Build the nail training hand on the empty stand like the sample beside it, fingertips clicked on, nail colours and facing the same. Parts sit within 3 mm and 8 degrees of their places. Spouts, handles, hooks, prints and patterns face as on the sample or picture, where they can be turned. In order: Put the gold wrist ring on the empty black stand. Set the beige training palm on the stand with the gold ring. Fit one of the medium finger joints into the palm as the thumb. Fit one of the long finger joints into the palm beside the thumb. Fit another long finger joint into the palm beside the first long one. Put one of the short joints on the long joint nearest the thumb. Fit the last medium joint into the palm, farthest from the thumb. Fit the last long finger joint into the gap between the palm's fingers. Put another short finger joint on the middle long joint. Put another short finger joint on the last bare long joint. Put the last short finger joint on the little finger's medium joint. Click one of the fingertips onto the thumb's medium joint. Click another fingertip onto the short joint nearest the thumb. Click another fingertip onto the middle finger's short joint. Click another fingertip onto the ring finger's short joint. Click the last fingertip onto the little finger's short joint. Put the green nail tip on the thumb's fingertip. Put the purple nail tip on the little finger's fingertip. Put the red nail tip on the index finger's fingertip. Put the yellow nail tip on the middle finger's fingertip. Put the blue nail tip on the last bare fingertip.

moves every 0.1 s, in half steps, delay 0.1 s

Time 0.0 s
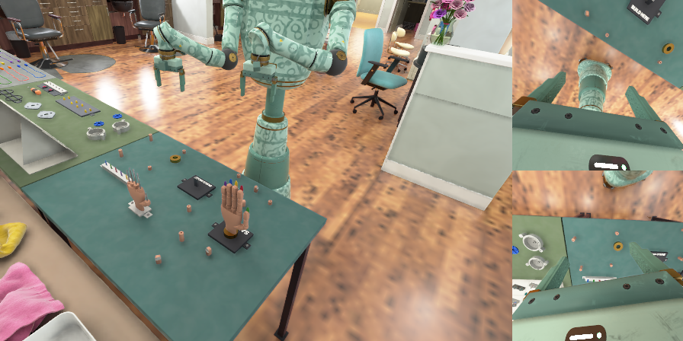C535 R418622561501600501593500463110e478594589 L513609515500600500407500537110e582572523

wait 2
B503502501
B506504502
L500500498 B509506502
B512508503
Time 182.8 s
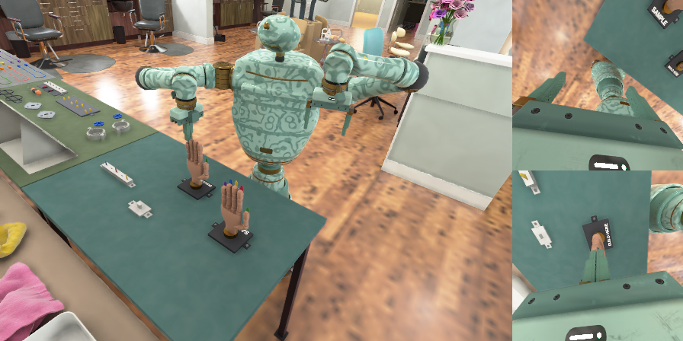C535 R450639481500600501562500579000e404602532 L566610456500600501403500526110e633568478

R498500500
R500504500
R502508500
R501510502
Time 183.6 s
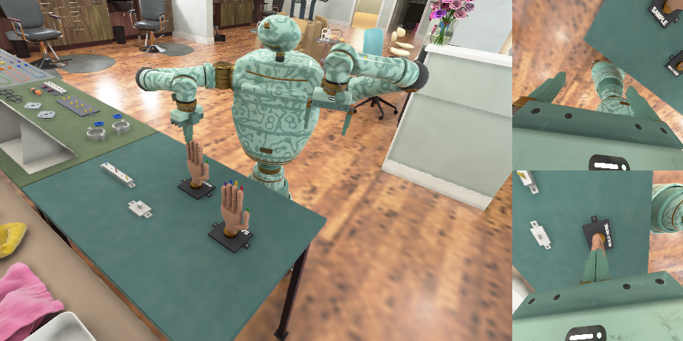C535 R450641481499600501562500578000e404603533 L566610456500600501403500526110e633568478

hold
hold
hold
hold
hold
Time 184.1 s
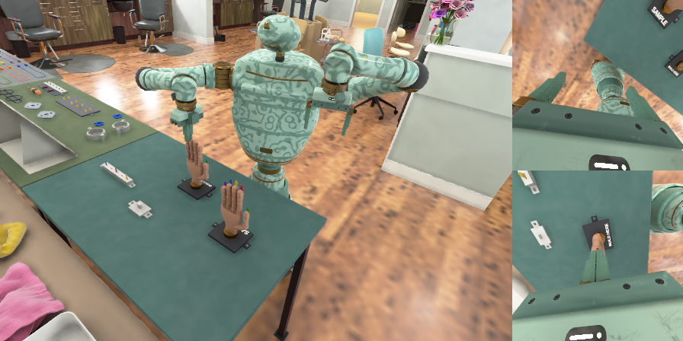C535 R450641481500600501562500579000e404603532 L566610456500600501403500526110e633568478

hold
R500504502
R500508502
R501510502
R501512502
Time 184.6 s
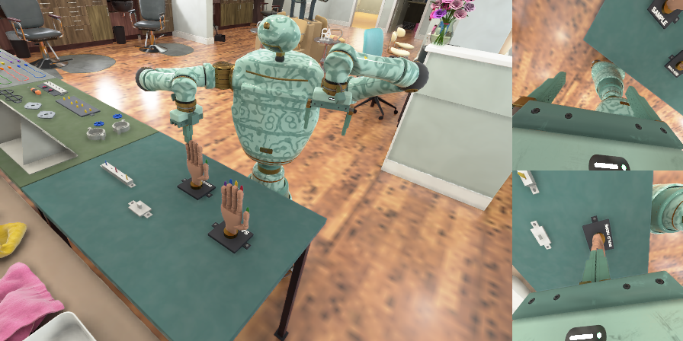C535 R450641481500600500562500578000e404603533 L566610456500600500403500526110e633568478

R500500500
hold
hold
hold
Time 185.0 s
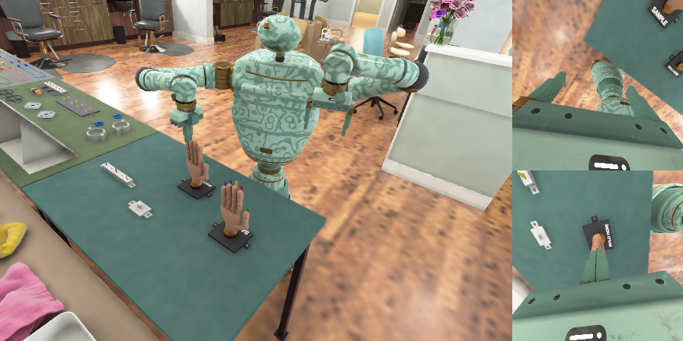C535 R450641481500600501562500578000e404603533 L566610456500600501403500526110e633568478

hold
hold
hold
R500504500
R500508500
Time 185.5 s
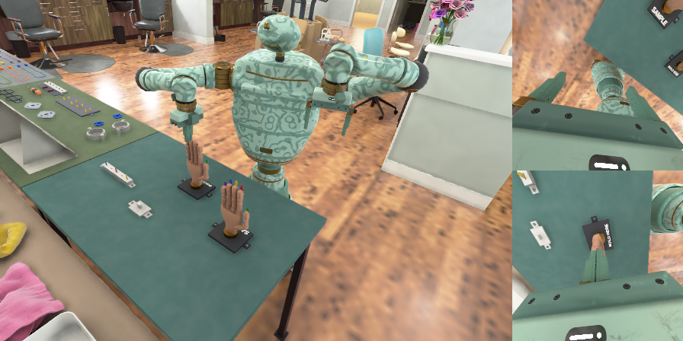C535 R450642481500600501562500579000e404603533 L566610456500600501403500526110e633568478

R500512500
R500518500
R500520500
R498500500
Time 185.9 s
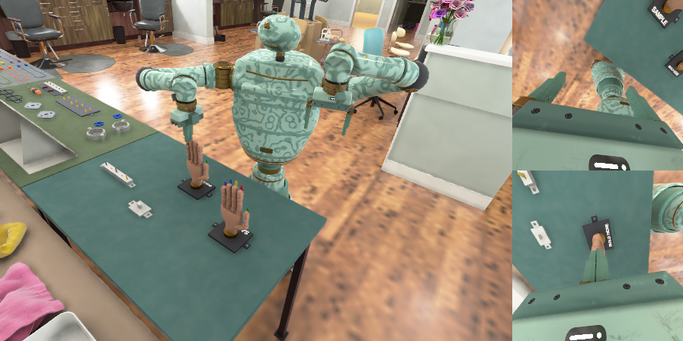C535 R450642481499600500562501578000e404603533 L566610456500600500403500526110e633568478

R499500498
hold
hold
hold
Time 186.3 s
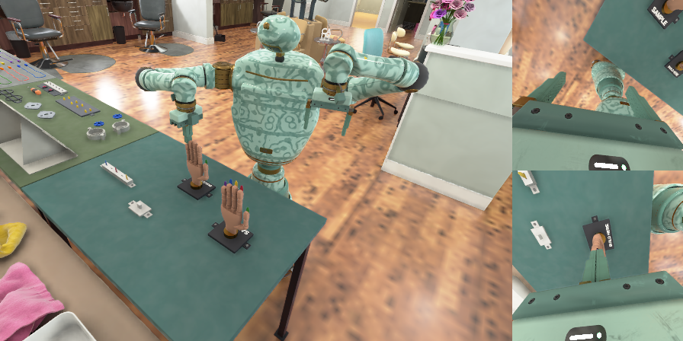C535 R450642481499600501562500579000e404603533 L566610456500600501403500526110e633568478

hold
R500500500500500500512
R501500502
hold
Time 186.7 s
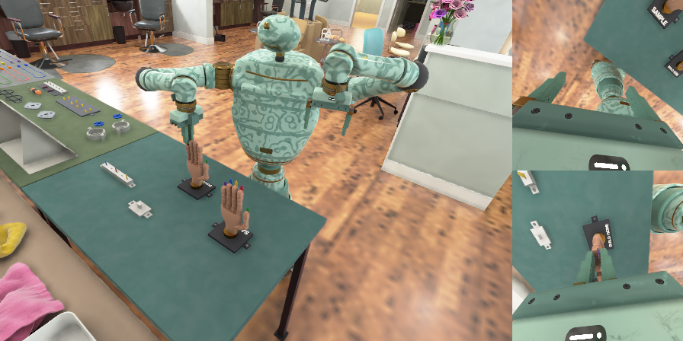C535 R450642481499600501562500579012e404603533 L566610456500600501403500526110e633568478

hold
R498496501
R492480508
R477470517
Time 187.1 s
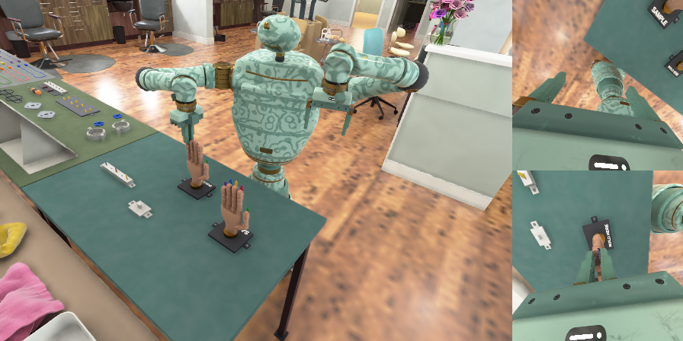C535 R450640481499600501562500579012e403602533 L566610456500600501403500526110e633568478

R441480531
R405504536500498500505
R386534528
R383556515500500500500
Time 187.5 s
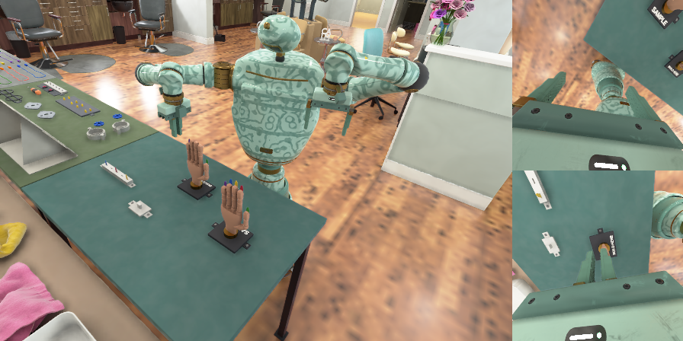C535 R433641487500600500561500579017e399604548 L566610456500600501403500526110e633568478

R387568506
R386570503
R386572503
R386572503
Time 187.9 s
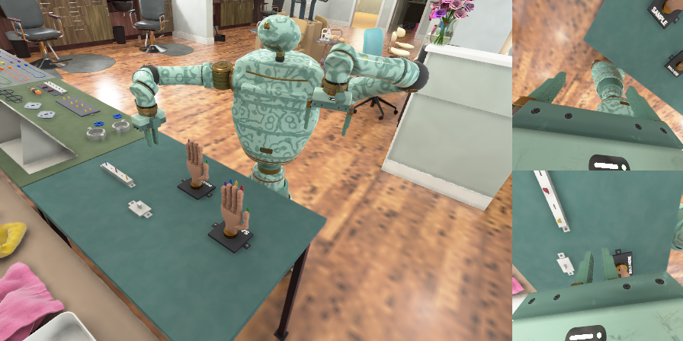C535 R409655489500600501562499579017e397609559 L566610456500600501403500526110e633568478

R386572503
R386572503
R388570504498498500500
R394566503
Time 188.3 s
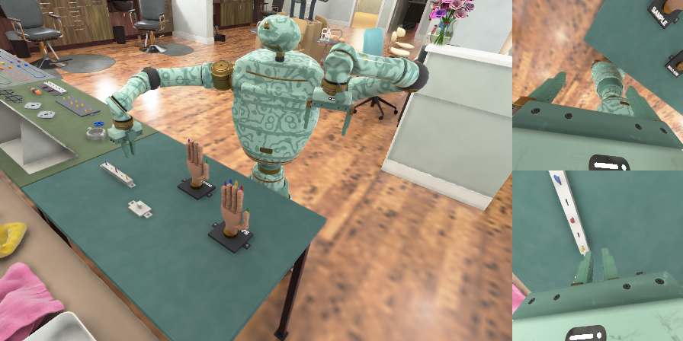C535 R385670490501600501561499579017e397613560 L566610456500600501403500526110e633568478

R419552501
R449534500
R476516498
hold
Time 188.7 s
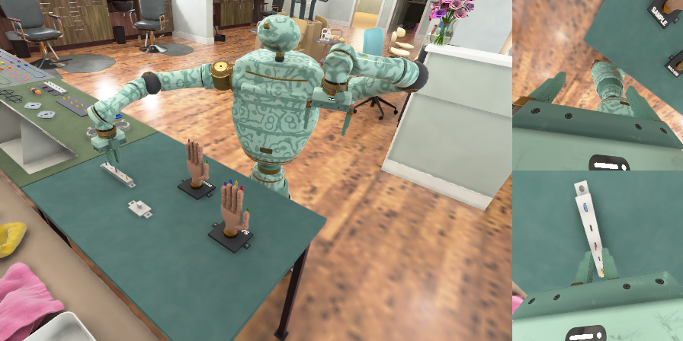C535 R372678490501600501561499579017e398616557 L566610456500600501403500526110e633568478

hold
R502502499
R502512499
R502524499
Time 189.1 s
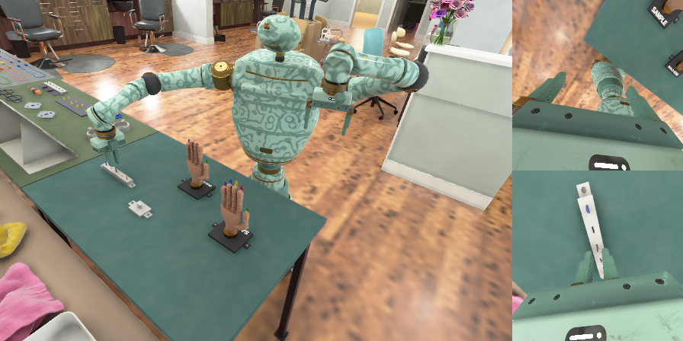C535 R372679490501600500561499579017e398617557 L566610456500600501403500526110e633568478

R500530498
R500530500
R500518500
hold
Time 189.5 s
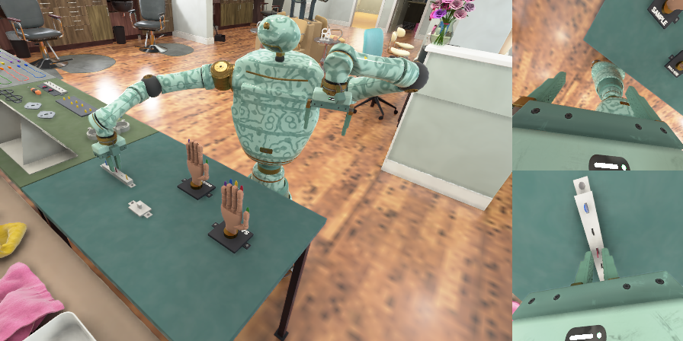C535 R372685490501600500561499579017e399619556 L566610456500600501403500526110e633568478

hold
R502498500500500502483
hold
R500500502
R500500502
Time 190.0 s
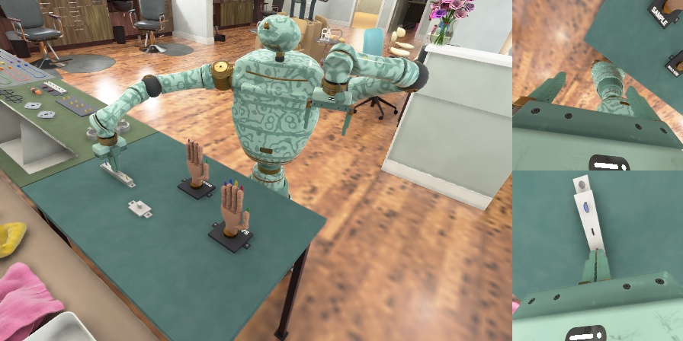C535 R372685489500600500561500579000e399619556 L566610456500600501403500526110e633568478

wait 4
R500500502
hold
hold
R500482502
R506462499
